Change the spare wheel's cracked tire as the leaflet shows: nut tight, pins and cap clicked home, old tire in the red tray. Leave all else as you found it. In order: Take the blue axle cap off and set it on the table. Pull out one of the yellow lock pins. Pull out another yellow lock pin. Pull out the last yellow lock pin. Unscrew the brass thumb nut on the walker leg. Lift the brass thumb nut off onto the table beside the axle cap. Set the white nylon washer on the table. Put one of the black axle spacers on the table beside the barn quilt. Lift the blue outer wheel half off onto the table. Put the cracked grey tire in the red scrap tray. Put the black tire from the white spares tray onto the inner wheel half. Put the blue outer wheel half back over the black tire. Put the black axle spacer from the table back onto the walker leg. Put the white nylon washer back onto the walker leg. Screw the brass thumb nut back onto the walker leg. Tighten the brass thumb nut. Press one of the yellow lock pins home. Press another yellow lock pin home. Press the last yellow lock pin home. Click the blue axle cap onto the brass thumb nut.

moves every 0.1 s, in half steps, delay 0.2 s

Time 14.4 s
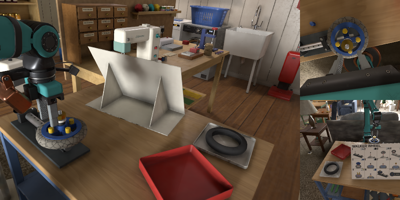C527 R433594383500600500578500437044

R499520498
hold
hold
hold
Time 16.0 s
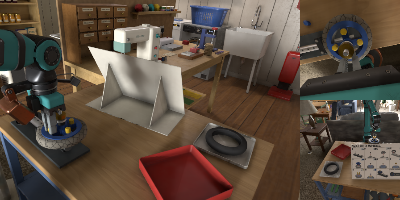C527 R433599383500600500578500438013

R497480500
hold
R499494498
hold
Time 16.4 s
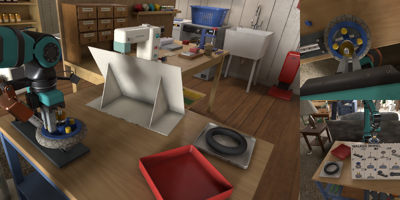C527 R432596383500600500578500437013

hold
hold
R499498498500500500531
hold
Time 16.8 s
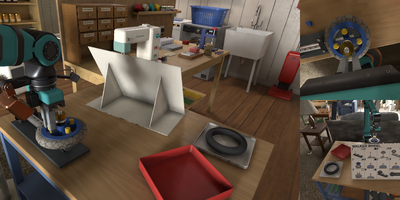C527 R433596383500600500578500438013

hold
hold
hold
hold
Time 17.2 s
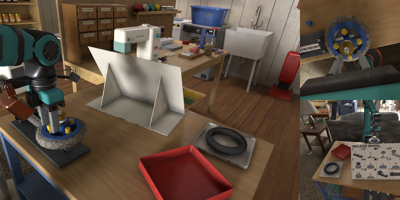C527 R433596383500600500578500438044

R496484501499514498500
R492470506499532498500
R486468514500566500500
R482476522500598500500
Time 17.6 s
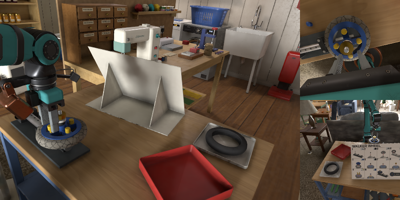C527 R432594383500600500574500432044

R483488531501620499500
R487496535501630498500
R495504537501634498500
R503510537500636500500
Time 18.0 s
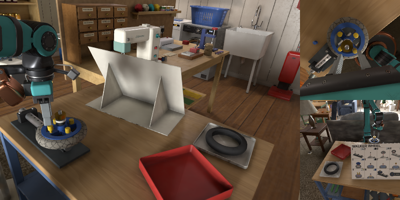C527 R430592387500600499529499404044

R506522534502622500500
R507532525502600500500
R506534515502566499500
R504530507500536500500
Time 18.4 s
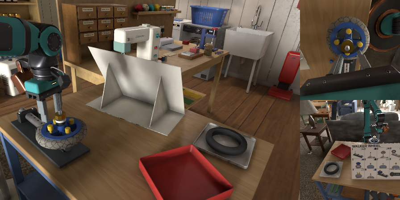C527 R431595394500600499450500413044

R501520502
hold
hold
hold
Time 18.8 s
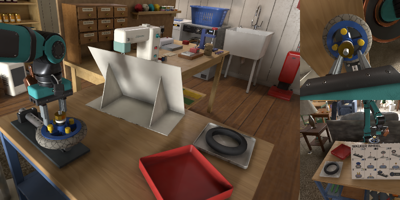C527 R431599395500600499437499422044

R499498498502498499460
R499498498502500499460
R499498498500500500469
R499498498500500500500
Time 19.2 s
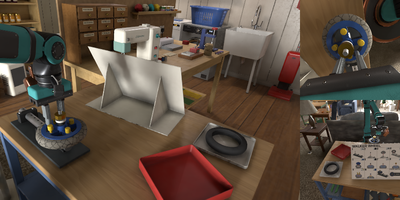C527 R431600395500600500437500422021

hold
hold
R499492498
R499486498
R499480498
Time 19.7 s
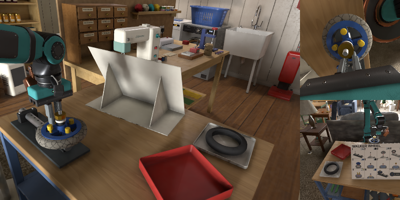C527 R431599395500600500437500422013

R499478498
R499480498
hold
hold
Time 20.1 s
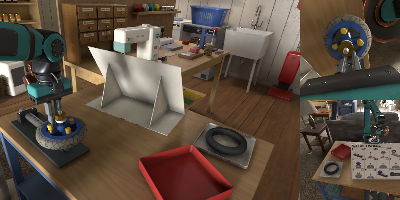C527 R431597395500600500437500422013

hold
R499498498500500500531
hold
hold
hold
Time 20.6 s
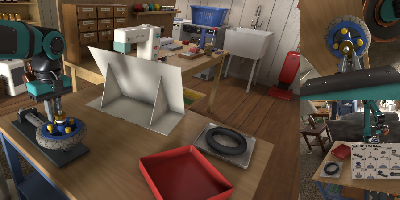C527 R431596395500600500437500422028

hold
hold
R503484500500516500500
R507470505500536500500
R517468511500572500500
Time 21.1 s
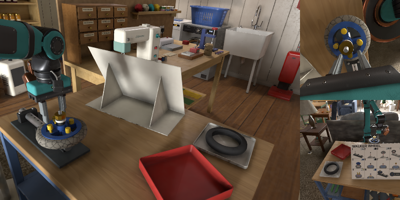C527 R431596395500600500436500423044

R525478515501606499500
R534490513501632498500
R537498508501644498500
R538506501501644498500
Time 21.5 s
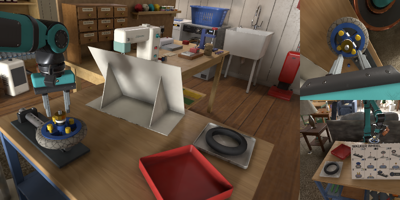C527 R435592397500600500406500466044

R537512493500638498500
R531524489500614498500
R523532487499588498500
R512534492500552500500
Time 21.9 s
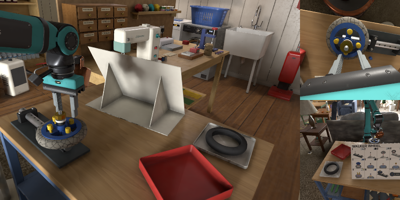C527 R442594397500600500410500544044

R504526495500526500500
R500514497
hold
hold
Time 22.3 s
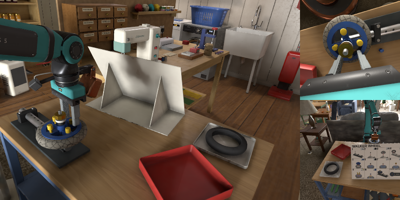C527 R443599396500600500423500564044

hold
R499498498500498500460
R499498498500500500460
R499498498500500500462
hold
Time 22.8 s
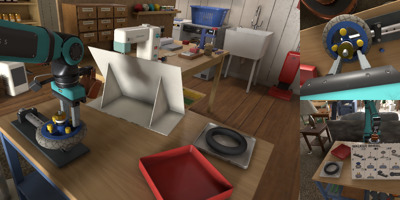C527 R443599396500600500423500564027

hold
hold
R499492498
R499486498
R499482498
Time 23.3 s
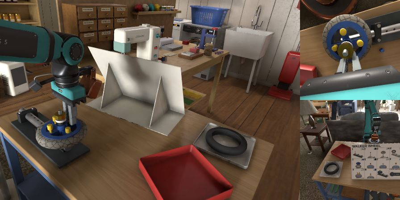C527 R443599396500600500423500564013

R499480498
R499480498
hold
hold
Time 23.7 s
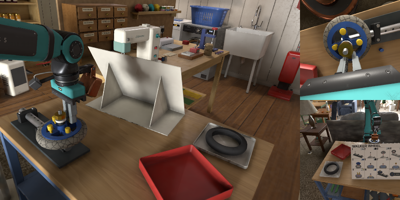C527 R443597396500600500423500564013

hold
hold
R500500497502500499531
hold
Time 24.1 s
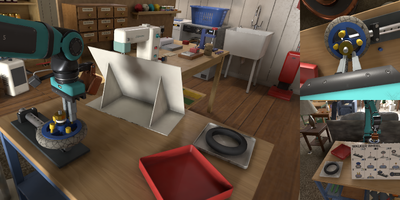C527 R443596396500600500423500564013

hold
R499498498500500500500
hold
hold
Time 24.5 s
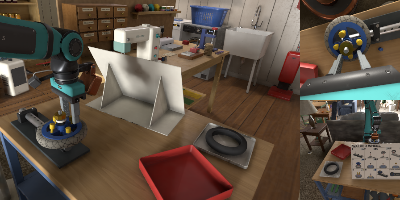C527 R443596396500600500423500564044

R502482496500512500500
R504470492500530500500
R511468482500568500500
R515478472500604500500
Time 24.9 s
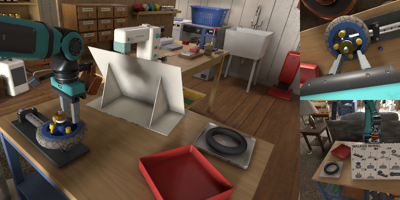C527 R444594396500600500427500569044

R513488464500630497500
R509496459499642497500
R501504458499644497500
R494514461500638500500
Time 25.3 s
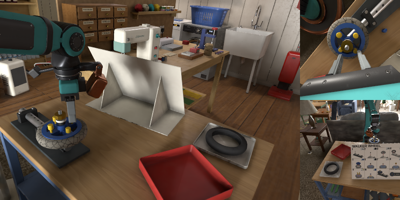C527 R446592392500600500475500597044

R490526467500616500500
R489534476500588500500
R492534484500552500500
R496526493
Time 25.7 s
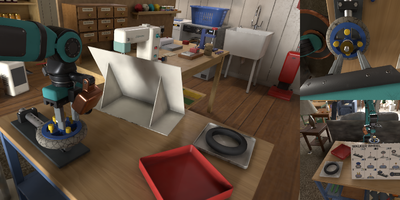C527 R445596385500600500554500584044

R498514497500508500500
hold
R499500498
hold
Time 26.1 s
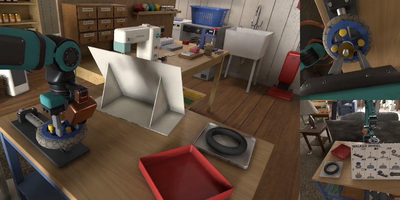C527 R445599384500600500563500578044

hold
R499498498500500500460
R497498500500500500460
R497498500500500500460
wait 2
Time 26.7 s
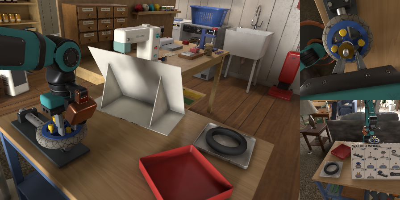C527 R445600384500600500563500578014

hold
R499498498
hold
hold
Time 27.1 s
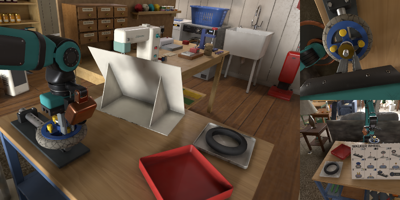C527 R445599384500600500563500578013

R499492498
R499486498
R499480498
R499480498
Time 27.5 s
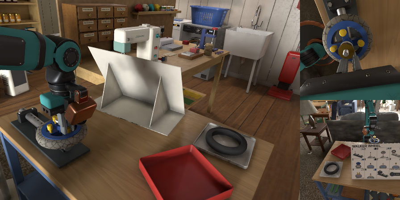C527 R445599384500600500563500578013

R497480500
hold
hold
hold
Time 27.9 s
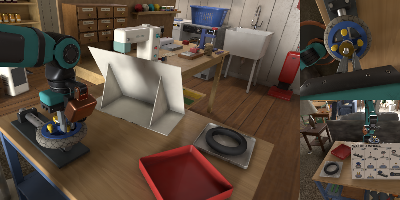C527 R444597384500600500563500578013

hold
R499500498500500500531
hold
hold
